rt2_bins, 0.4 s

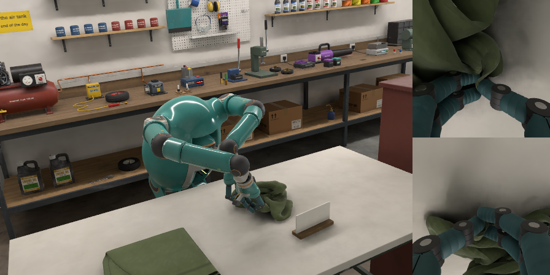R 621 -196 52, -10 41 -91, -99 -13 5, 0, tips 0 -4 143, 12 4 144, -12 7 146. L 481 -153 17, 2 7 -100, 15 -99 -6, 0, tips 0 5 140, 12 -10 144, -12 -7 144. Base. Camera 1454 -1132 781, -71 62 -33, 68 73 -8

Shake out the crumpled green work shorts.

0 128 128 128 128 128 128 255 128 128 128 128 128 128 128 128 128 128 130 128 125 128 128 255 128 127 128 128 129 128 128 129 128 128 128 128
